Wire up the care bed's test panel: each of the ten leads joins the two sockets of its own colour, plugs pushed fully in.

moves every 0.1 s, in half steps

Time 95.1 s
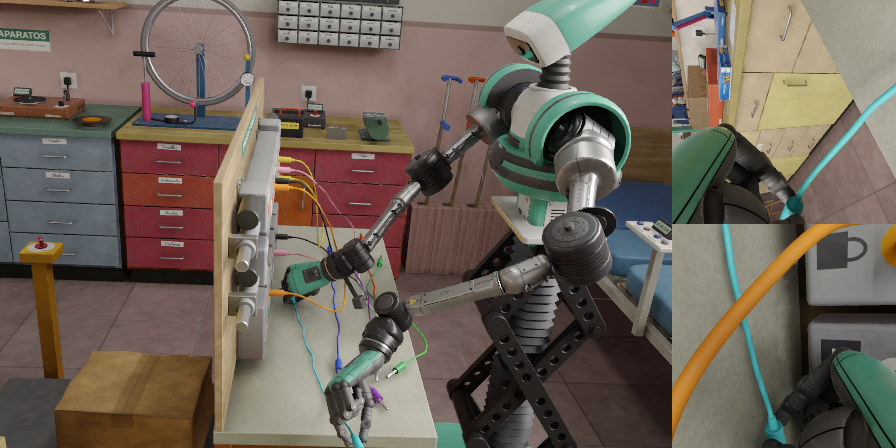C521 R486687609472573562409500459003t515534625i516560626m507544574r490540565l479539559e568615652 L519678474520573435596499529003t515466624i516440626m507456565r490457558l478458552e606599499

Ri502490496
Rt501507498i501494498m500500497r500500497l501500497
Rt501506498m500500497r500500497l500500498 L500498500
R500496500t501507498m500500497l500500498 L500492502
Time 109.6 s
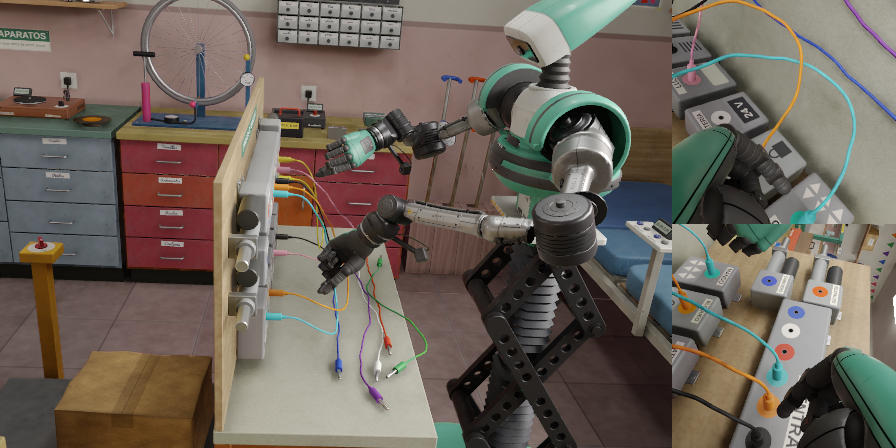C521 R500609625414549513480492402016t515525625i515569625m507543572r490541565l478540558e576610716 L507650553438565456520459411016t515475624i515431625m506456572r490459564l478461558e600591498

R531514601492530494500m500500502l500499501 L558486504508476506500m500500502
R531526597492530494500 L550490503508472508500r500500501
R529540591494532494500 L538496501508470508500r500501501
R529554587494534494500l501500501 L526502501510468508500
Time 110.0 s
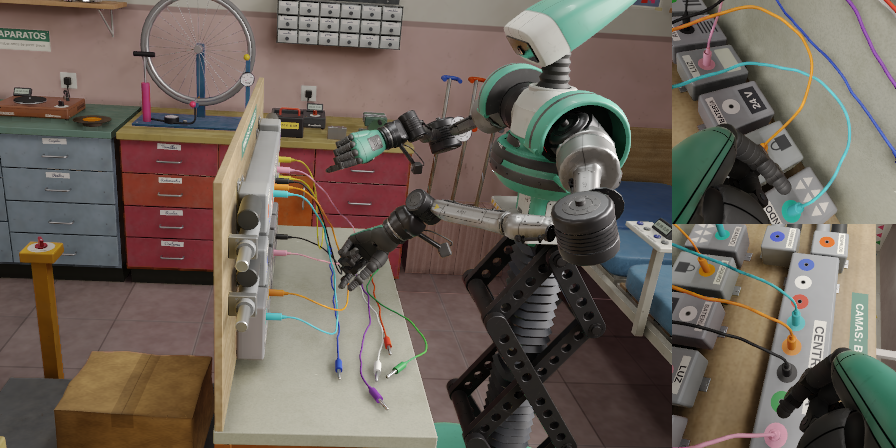C521 R507614645420553527460487409016t515525625i515569625m507543574r490540566l478539559e590608728 L517647553443564449538466414016t515475624i515431625m506456574r490459566l479461559e606589495

R528566577494536492500 L514510496510466508500
R528574571496536492500e547500519 L506516494508466508500
R526580565496536492500e540504513 L498520494506466508500
R524584563496536492500 L496520496506464508500
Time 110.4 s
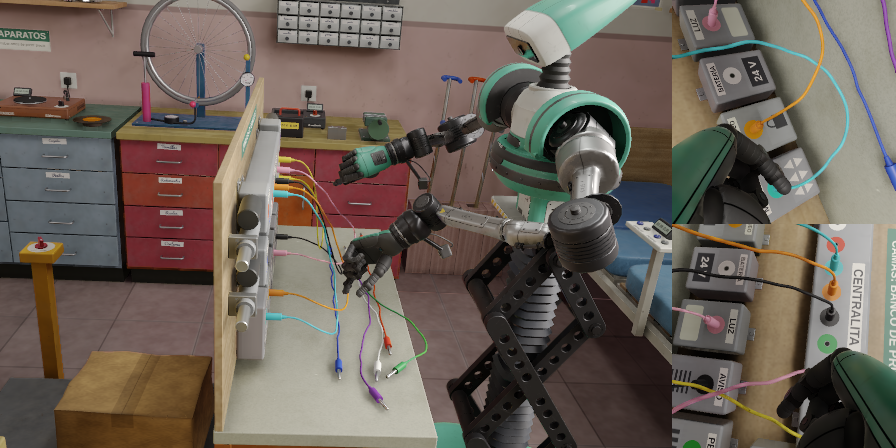C521 R514628661432559544439486422016t515525625i515569625m507543574r490540566l479539560e601608734 L519650552453565440560474425016t515475624i515431625m506456574r490460566l479461559e605593497

R524584561496536492500 L496522496508464508500
R526582561498534492500 L494520494508466508500
R526582561498534492500 L496522492506466508500
R524582561496534492500 L496522492506466508500e481528521
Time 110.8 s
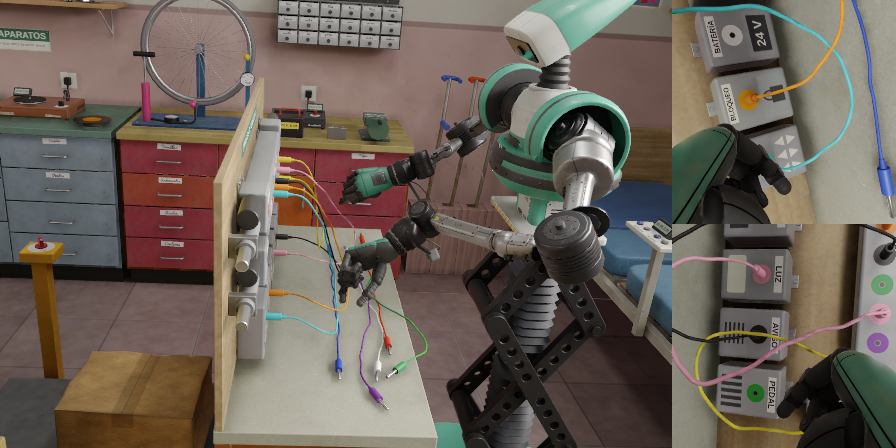C521 R520646674448563557421489440016t515525625i515569625m507543574r490540566l479539560e608611734 L519655550466566433579481441016t515475624i515431625m506456574r490460566l479461559e603600501

R524584563496534492500 L496522494506466508500
R522584563496534490500 L494520494506464508500
R518580557496534490500 L494526494508464508500
R509574548496534492500 L492530492508464510500
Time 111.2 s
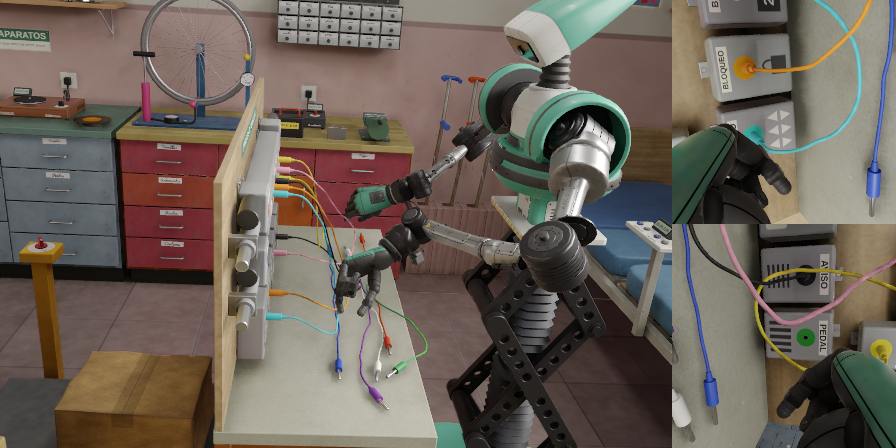C521 R525663688467568565408492461016t515525625i515569625m507543574r490540566l479539560e612614733 L518660549480568429592488462016t515475624i515431625m506456574r490460566l479461559e599607505

R493568532496534492500e491538468 L490540490508466510500
R477562517496534492500 L490550488508466508500
R452548495496530492500 L486562486508466508500
R437536476496526492500 L484568486506468508500
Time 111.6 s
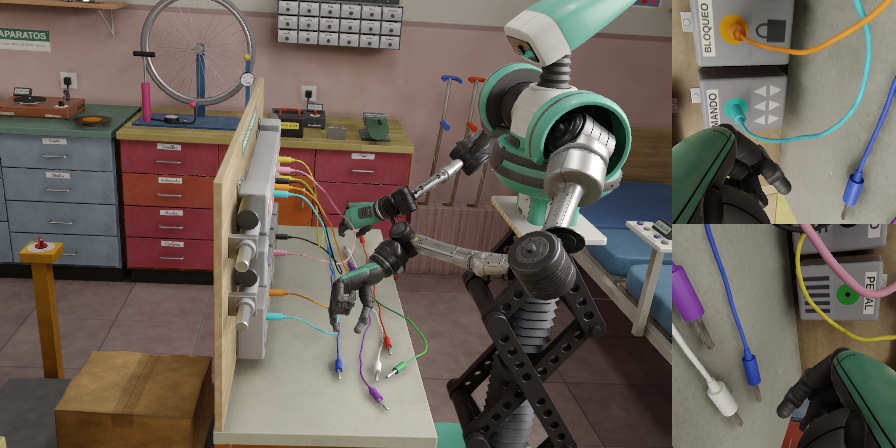C521 R521677692487571569401497485016t515525625i515569625m507543574r490540566l479539560e609623723 L517670546493571430599496486016t515475624i515431625m506456574r490460566l479461559e597614512

R439522468498522494500 L486560488506474506500
R455514473498516496500 L490544492504482506500
R476506485 L496524496502490504500
hold
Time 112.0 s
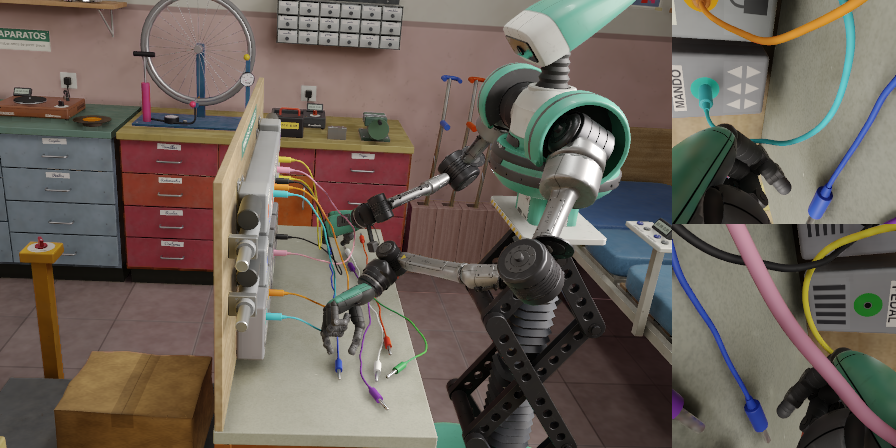C521 R512680687498573569400501497016t515525625i515569625m507543574r490540566l479539560e600630711 L515680544501573432600500501016t515475624i515431625m506456574r490460566l479461559e596619518

hold
hold
hold
hold
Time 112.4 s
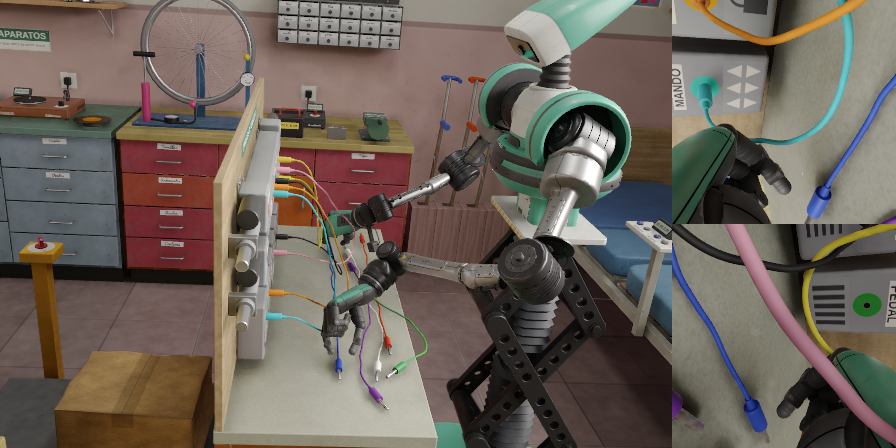C521 R512680687497573569400500496016t515525625i515569625m507543574r490540566l479539560e600630711 L515680545501573432600500501016t515475624i515431625m506456574r490460566l479461559e596619518

R502498500
R506498500 L500500500
hold
R502498500 L500500500
